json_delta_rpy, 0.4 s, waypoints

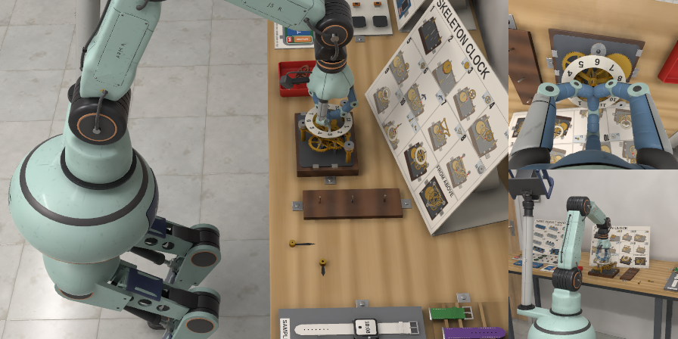R 436 -5 90, 0 0 -100, 42 91 0, 0, tips 0 -8 132, 7 4 132, -7 4 133. Base. Camera 302 -1231 1315, -2 66 -75, 100 -2 -4

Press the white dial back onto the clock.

{"arm": {"position": {"x": 0.0, "y": -0.2, "z": -13.5}, "rotation": {"roll": 0.0, "pitch": 0.1, "yaw": 0.0}, "thumb": {"thumb_x": 0.0, "thumb_y": 1.9, "thumb_z": -1.1}, "index": {"index_x": -0.9, "index_y": -0.9, "index_z": -0.6}, "middle": {"middle_x": 1.9, "middle_y": -1.0, "middle_z": -1.3}}, "base": {"forward": 0.1, "left": 0.1, "turn_left": 0.0}}
